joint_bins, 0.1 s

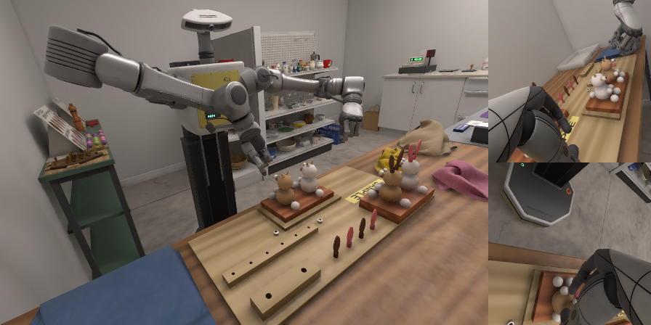R joints 96 60 -100 137 71 -47 -50, 538 -94 142, 68 -1 -73, -60 57 -56, 12, tips 16 31 122, 18 71 124, 7 47 80, -11 43 71. L joints 20 76 -19 130 85 -50 7, 532 275 145, 1 -26 -97, -71 68 -19, 9, tips 17 -33 122, 18 -69 124, 7 -47 80, -11 -43 71. Torso joints 676. Base. Camera 1024 -452 441, -79 47 -39, 55 83 -9

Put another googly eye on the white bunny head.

125 131 131 124 134 134 130 29 128 128 128 128 128 128 128 128 128 128 128 128 128 128 128 128 128 128 128 21 128 128 128 128 128 128 128 128 128 128 128 128 128 128 128 128
